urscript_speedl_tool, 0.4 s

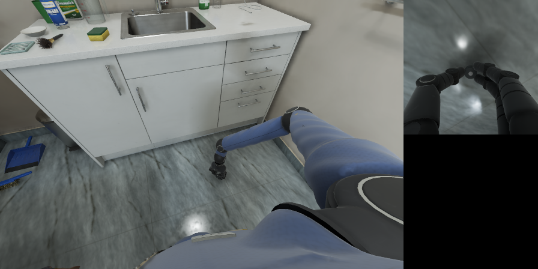R 122 1132 537, 2 100 0, 89 -2 -46, 17, tips 0 -23 176, 15 14 177, -15 18 178. Base. Head -18 50. Camera 1189, 0 77 64, 100 0 0

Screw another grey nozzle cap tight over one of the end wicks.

speedl(in_tool([-0.002, 0.000, -0.011, 0.00, 0.00, 0.00]), a=5)
rq_move(252)
set_thumb([0.000, 0.000, 0.000])
set_index([0.000, 0.000, 0.000])
set_middle([0.000, 0.000, 0.000])
set_base([0.000, 0.000, 0.000])
set_head([0.00, 0.00])
